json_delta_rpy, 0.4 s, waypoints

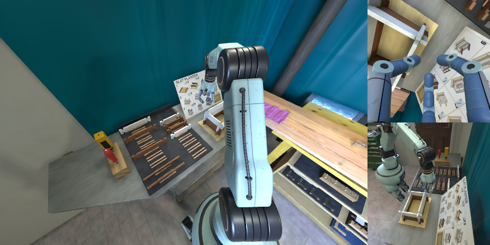R 474 -341 198, 0 -2 -100, 100 1 0, 32, tips 0 -24 147, 21 12 147, -20 12 146. Base. Head -36 47. Camera 36 163 691, 55 -40 -73, -59 -81 0

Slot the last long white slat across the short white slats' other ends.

{"arm": {"position": {"x": 69.8, "y": 131.8, "z": -11.9}, "rotation": {"roll": 0.6, "pitch": -2.6, "yaw": -0.4}, "thumb": {"thumb_x": 0.0, "thumb_y": -0.1, "thumb_z": 0.2}, "index": {"index_x": -0.5, "index_y": 0.2, "index_z": 0.0}, "middle": {"middle_x": 0.1, "middle_y": 0.0, "middle_z": 0.3}}, "base": {"forward": -0.2, "left": 0.1, "turn_left": 0.0}}
